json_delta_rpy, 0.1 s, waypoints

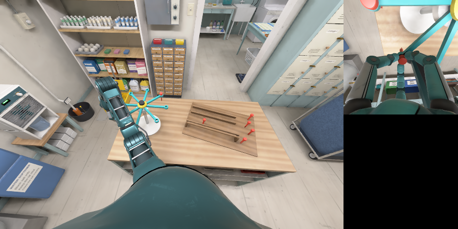R 489 333 1038, -3 -5 -100, -53 -85 6, 20, tips 0 -14 151, 17 10 153, -18 11 152. Base. Head 3 52. Camera 105 5 1561, 62 4 -79, 6 -100 0

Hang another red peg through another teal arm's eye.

{"arm": {"position": {"x": 0.0, "y": 0.0, "z": 8.0}, "grip": 0.24, "thumb": {"thumb_x": 0.0, "thumb_y": -10.0, "thumb_z": 1.0}, "index": {"index_x": 4.6, "index_y": 3.4, "index_z": -0.6}, "middle": {"middle_x": -6.0, "middle_y": 4.0, "middle_z": 0.0}}, "base": {"forward": -0.1, "left": 0.0, "turn_left": 0.0}, "head": {"pan": -0.9, "tilt": -0.1}}
